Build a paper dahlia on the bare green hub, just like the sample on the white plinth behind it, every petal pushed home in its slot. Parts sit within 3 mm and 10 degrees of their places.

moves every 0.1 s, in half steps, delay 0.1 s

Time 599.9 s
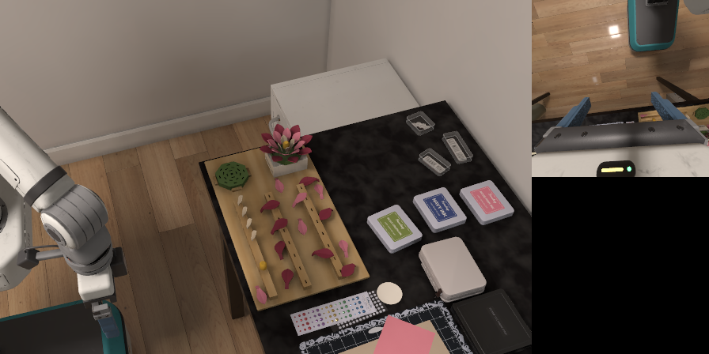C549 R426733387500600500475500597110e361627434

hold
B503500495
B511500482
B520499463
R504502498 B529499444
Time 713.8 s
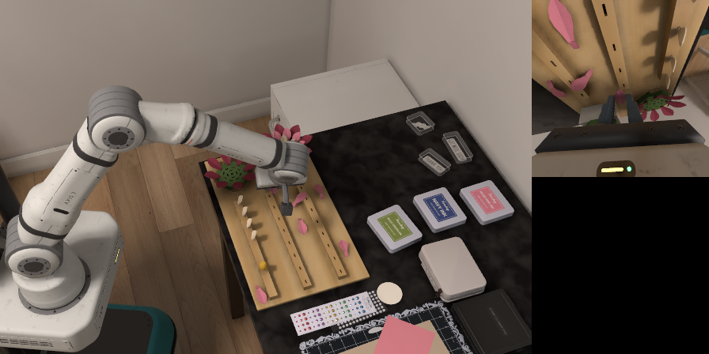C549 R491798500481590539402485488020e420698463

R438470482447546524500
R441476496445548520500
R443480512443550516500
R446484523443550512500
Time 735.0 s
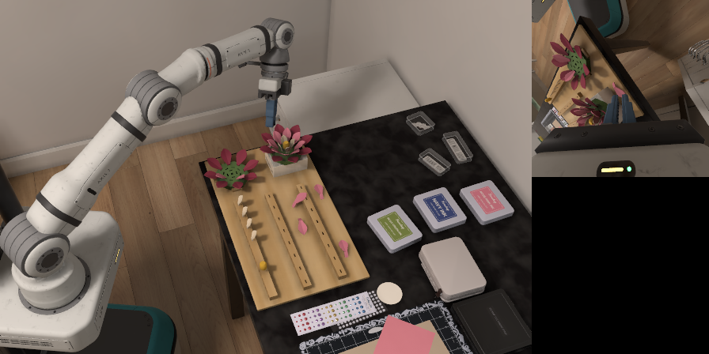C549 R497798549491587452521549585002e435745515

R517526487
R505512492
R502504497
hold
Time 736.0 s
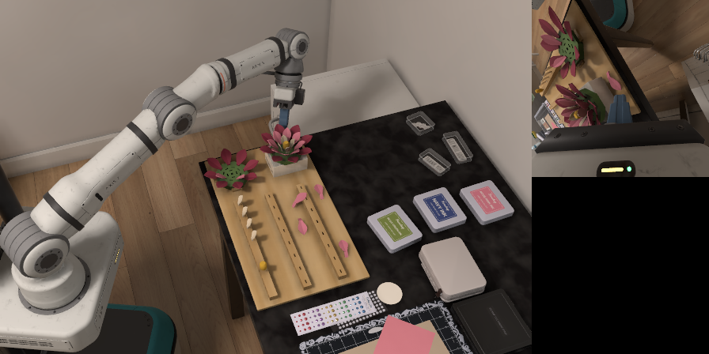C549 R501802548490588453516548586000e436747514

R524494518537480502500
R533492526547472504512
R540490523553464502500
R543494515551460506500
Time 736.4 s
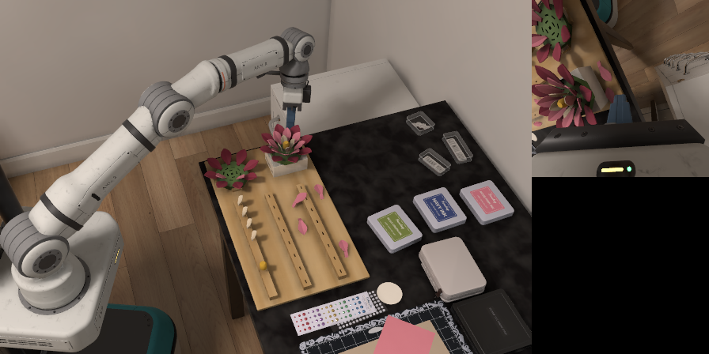C549 R508801552494598481497519598000e437737507

R538496488534462517500
R530502467515466526500
R516510463505476522500
R502510471500486514500
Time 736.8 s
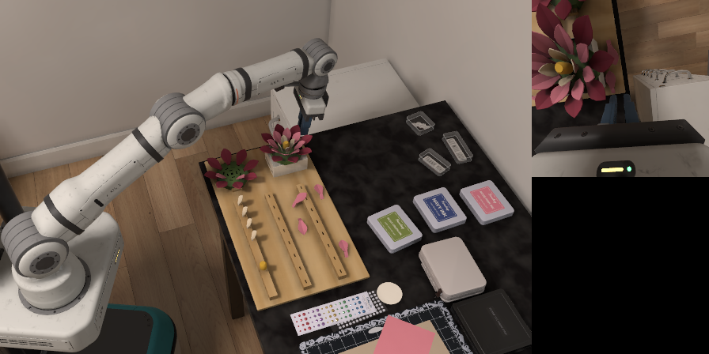C549 R514802547482598495473500596012e445744501

R496504483
R498504496
R500500500500500500500
R500500500
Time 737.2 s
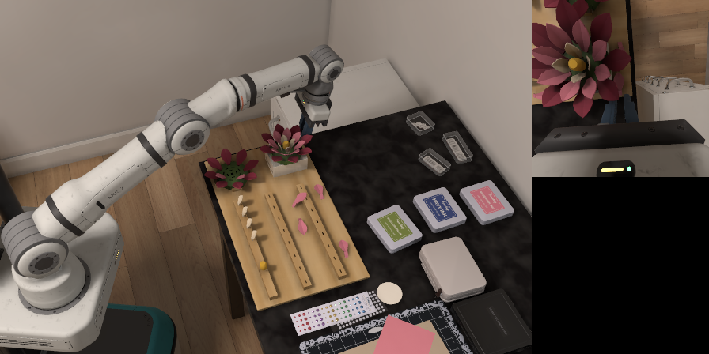C549 R513802546480598494470500595012e445745501

hold
hold
hold
hold
R498510499
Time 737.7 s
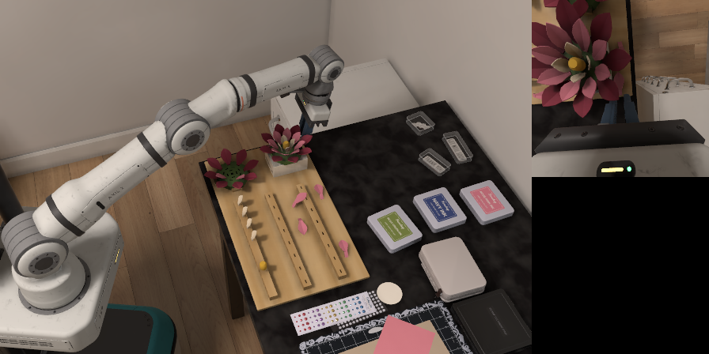C549 R513802545480598494470500595012e445745501

R497522498
R495524497
R494518499
R496512500
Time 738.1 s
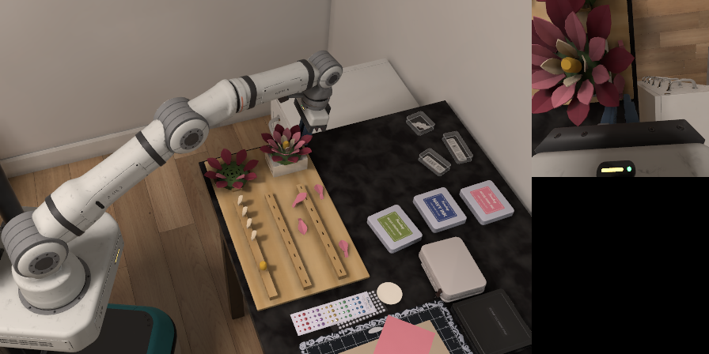C549 R512807545480598494470500595012e445743500

R498508499
R498504499
R500500500
hold
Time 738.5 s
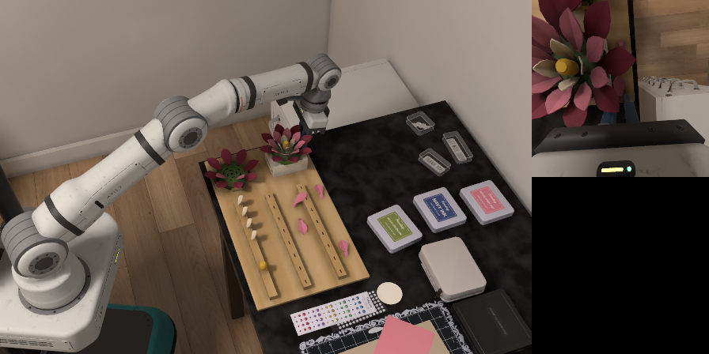C549 R512808545480598494470500595012e444742500

hold
R500500500500500500497
hold
hold
R498498499500500500497
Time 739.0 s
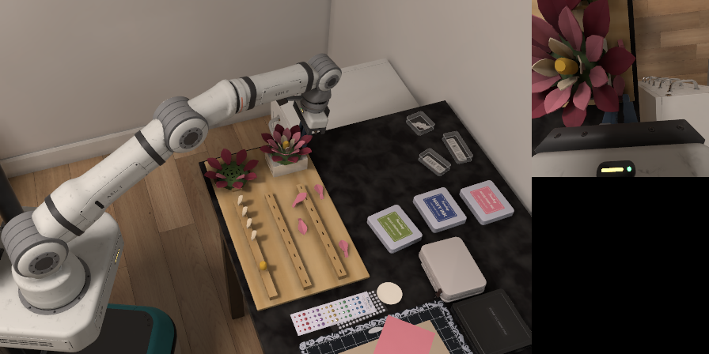C549 R512808545480598494470500595009e445742500

hold
hold
hold
hold
R495496516
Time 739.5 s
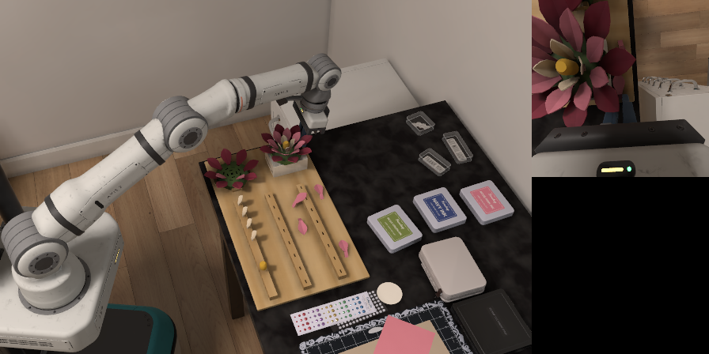C549 R512808545480598494470500595007e444742500

R490490531
R488464535498504499500
R489434526498508499500
R491408506500510500500
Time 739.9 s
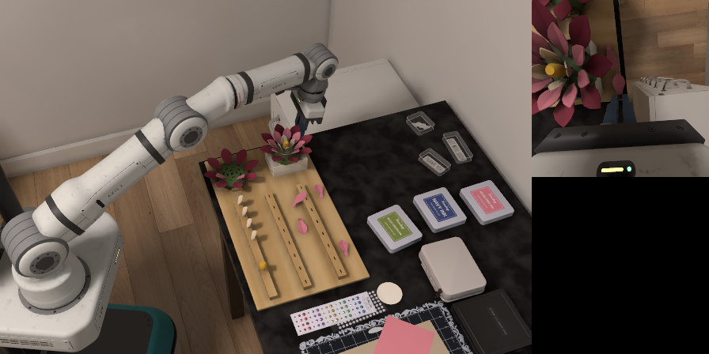C549 R510800551480598494473501596007e444745504

R497398486501512498500
R502396463499518497500
R501404446499524497500
R505422425499532497500
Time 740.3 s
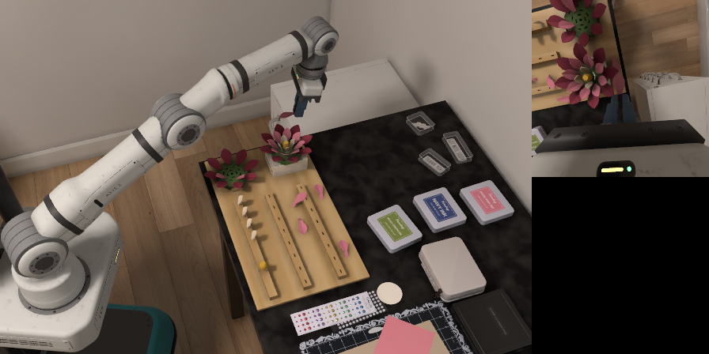C549 R510781546481598496483501599007e443741501

R506438407499540497500
R507460395499546497500
R507474391499550497500
R506482388500550496500
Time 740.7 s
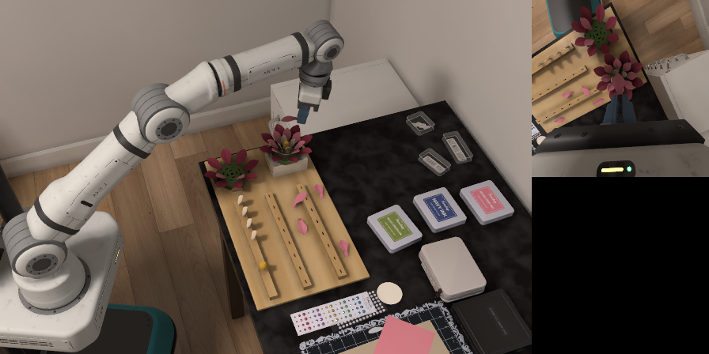C549 R511770526483599501514501599007e438722488

R509490388499550497500
R509496388501552498500
R509504388501552498500
R506510388500550500500
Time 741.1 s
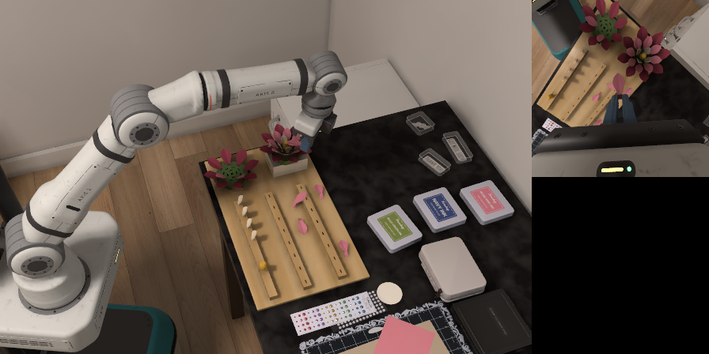C549 R513768502487599508551500586007e432709473

R507516391502550501500
R509528392503548502500
R507540398503546502500
R507564414501538503500
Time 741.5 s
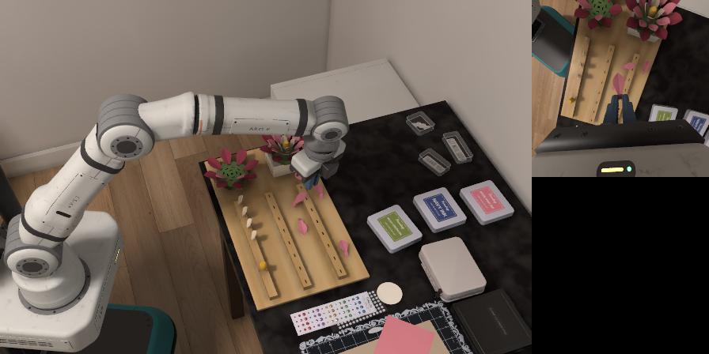C549 R515774475490598515581499558007e428704458

R505582432501530503500
R505596451501522503500
R502600466500516500500
R500592481500510500500
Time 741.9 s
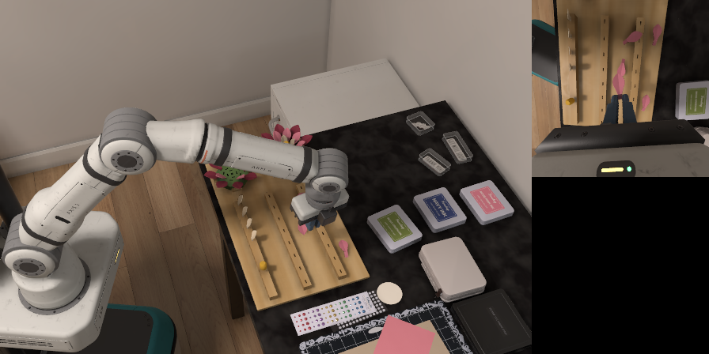C549 R516794464491598518591500542007e432706453

R499576490500506500500
R499554497
R498536503
R498516503
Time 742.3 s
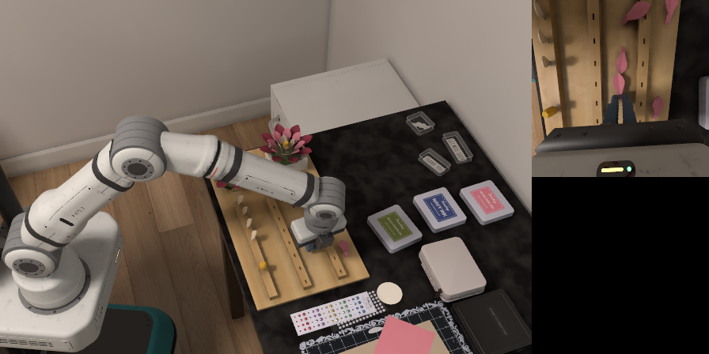C549 R515807463492598518592501540007e435709452

R499504502500500500509
hold
hold
hold
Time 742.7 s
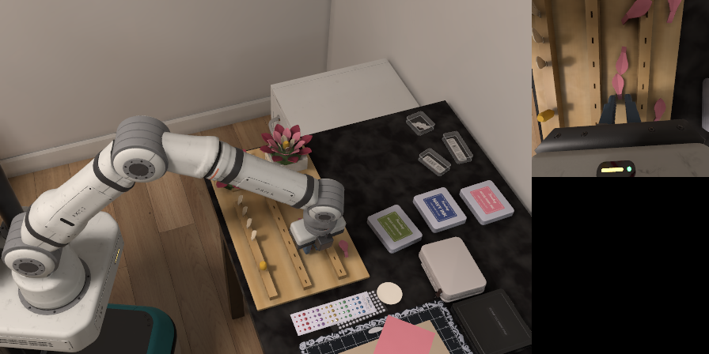C549 R515808463492598518592501540016e435710452

hold
hold
hold
R501488498499494497500
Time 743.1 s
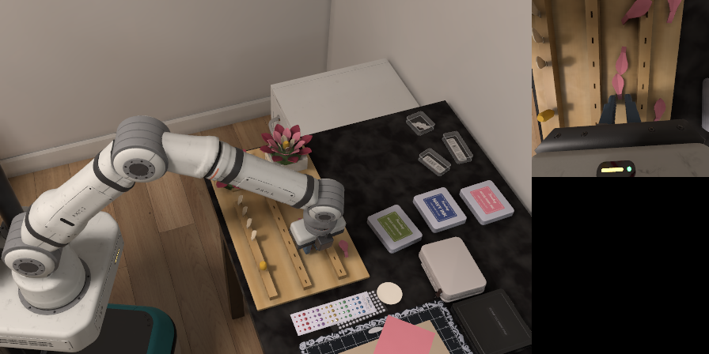C549 R515808463492598518592501540016e435710452

R499476497496486495500
R497476501494470491500
R497486505490454489500
R497494508487444487500
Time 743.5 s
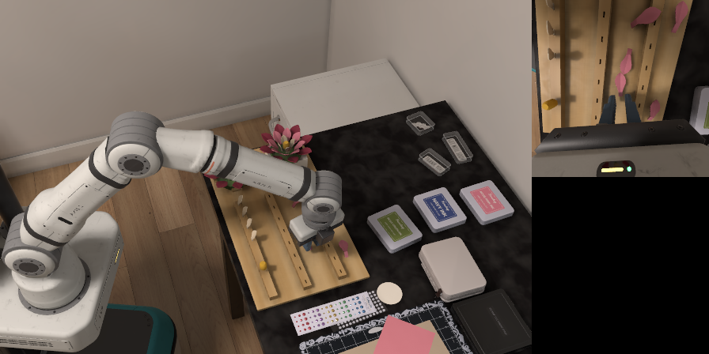C549 R515804463494599512581498559016e433707454

R496494510484438488500
R495496508483436489500
R496498510482436491500
R497496508481436493500
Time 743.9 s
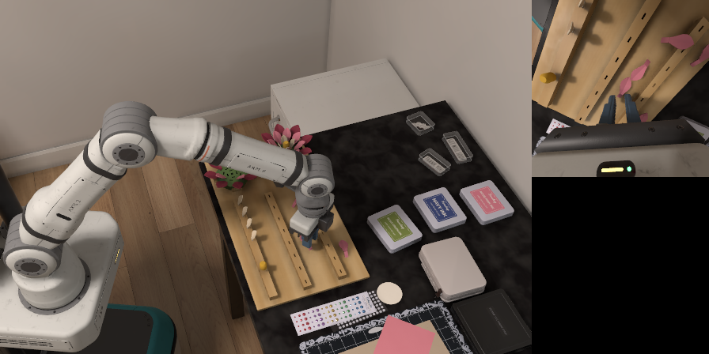C549 R514803465500600498545501589016e429705458

R496496507482436496500
R496496507479436499500
R496496510478436501513
R495496508477436502500
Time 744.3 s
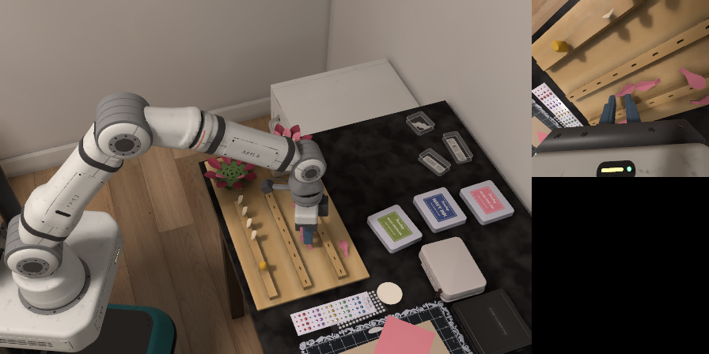C549 R514802466505599487504513599016e427703461

R495496508476436504500
R496496510475438506500
R496498510476438508500
R496496507475440510500
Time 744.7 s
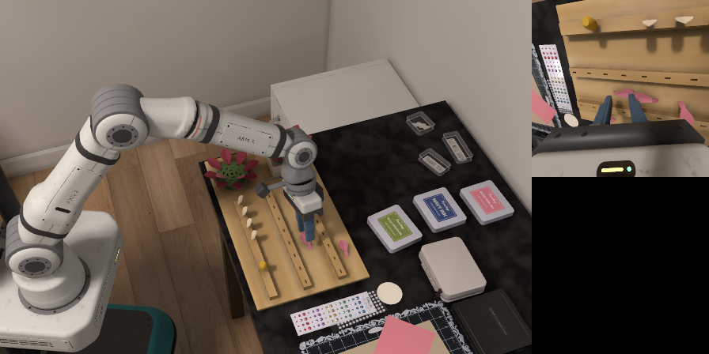C549 R513802469512595472452530582029e425702466

R496496507474440512500
R495496508472440515500
R496496510470442517500
R496498510469444519500
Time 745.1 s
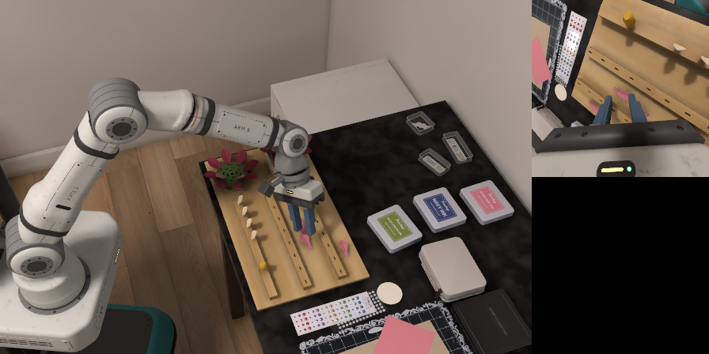C549 R512801470517590459418536545029e423702470

R497498508468444520500
R496496507467446522500
R495496508468446525500
R495498508467448526500
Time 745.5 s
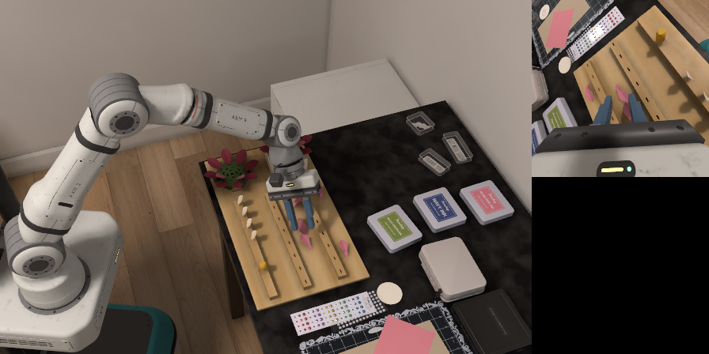C549 R511800472522583449404528505029e423703473

R497498508467450526500
R499500506471458524500
R499502502476466520500
R500512496484478514500
